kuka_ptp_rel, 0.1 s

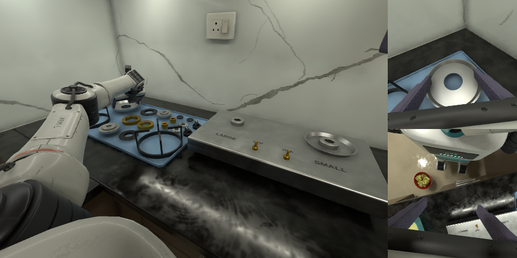R joints 159 -5 -111 51 -20 115 -120, 305 28 353, 0 0 -100, 0 100 0, 128. L joints 111 78 -119 38 -126 56 62, 343 962 39, 1 80 -60, 100 -1 0, 109. Torso joints 217. Base. Head 54 29. Camera 124 74 353, 52 71 -48, 81 -59 0

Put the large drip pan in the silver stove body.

R: PTP_REL {A1 -0.06, A2 -0.06, A3 -0.02, A4 -0.09, A5 -0.02, A6 0.02, A7 -0.03}
L: PTP_REL {A1 3.13, A2 2.59, A3 1.23, A4 7.01, A5 -3.51, A6 3.71, A7 0.19}
L: GRIP(112.3)
